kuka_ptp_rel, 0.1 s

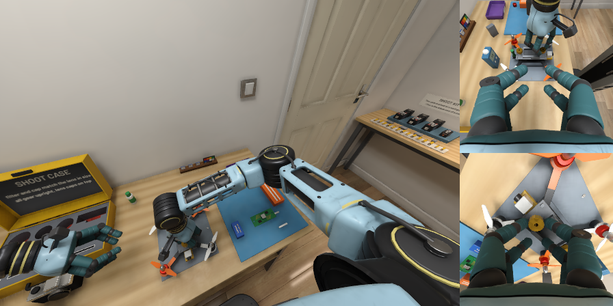R joints 73 14 -99 100 68 -82 42, 378 14 877, 5 -4 -100, 67 74 0, 21, tips 19 -19 131, 19 19 131, -19 17 131, -19 -15 131. L joints 56 81 -74 113 131 -56 8, 392 193 991, -1 -79 -62, -100 2 0, 26, tips 19 21 131, 19 -21 131, -19 -21 131, -19 21 131. Torso joints 753. Base. Camera 129 -34 1460, 67 -32 -67, -42 -91 0

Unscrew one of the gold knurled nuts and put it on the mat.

R: PTP_REL {A1 0.05, A2 0.06, A3 -0.03, A4 0.05, A5 0.03, A6 0.07, A7 -0.50}
R: GRIP(4.1)
R: SET_thumb({thumb_x 0.0, thumb_y 4.7, thumb_z -1.5})
R: SET_index({index_x 0.0, index_y -7.7, index_z -3.0})
R: SET_middle({middle_x 0.0, middle_y -7.3, middle_z -2.5})
R: SET_ring({ring_x 0.0, ring_y 7.3, ring_z -3.0})
